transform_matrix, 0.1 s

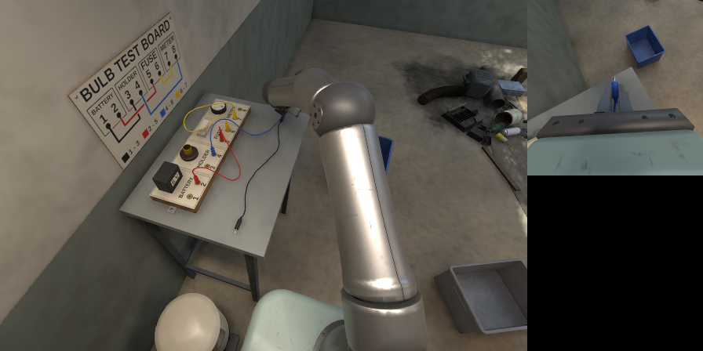R 750 300 884, 67 -15 -73, -36 -92 -15, 11. Camera 2 172 1504, 55 18 -81, 31 -95 0
matrix: 0.650 -0.359 0.669 0.750 -0.359 -0.922 -0.146 0.300 0.669 -0.145 -0.729 0.884; gripper: 0.011

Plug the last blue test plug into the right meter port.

matrix: 0.633 -0.462 0.621 0.747 -0.499 -0.857 -0.129 0.315 0.592 -0.228 -0.773 0.896; gripper: 0.000
